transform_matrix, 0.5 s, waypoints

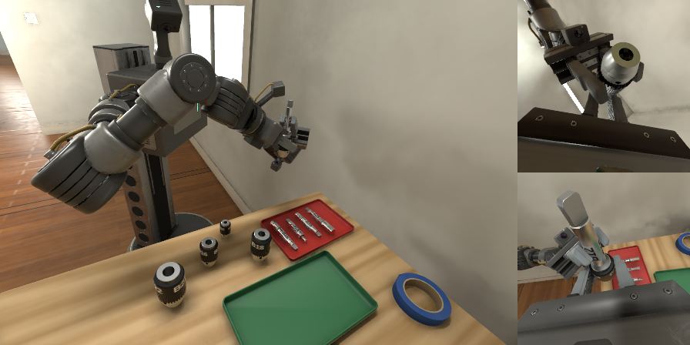R 563 -276 266, 54 62 -57, 75 -66 0, 35. L 559 -273 322, 1 -72 69, 100 2 1, 16. Camera 620 -833 520, -18 83 -53, 96 26 8
right matrix: 0.374 0.755 0.539 0.563 0.426 -0.656 0.623 -0.276 0.824 -0.004 -0.567 0.266; gripper: 0.035
left matrix: 0.020 1.000 0.008 0.559 -0.694 0.019 -0.719 -0.273 -0.719 0.009 0.695 0.322; gripper: 0.016

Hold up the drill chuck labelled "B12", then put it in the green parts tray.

right matrix: 0.374 0.755 0.538 0.562 0.429 -0.655 0.621 -0.276 0.822 -0.002 -0.570 0.264; gripper: 0.025
left matrix: 0.009 1.000 0.020 0.559 -0.692 0.020 -0.722 -0.273 -0.722 -0.007 0.692 0.325; gripper: 0.045
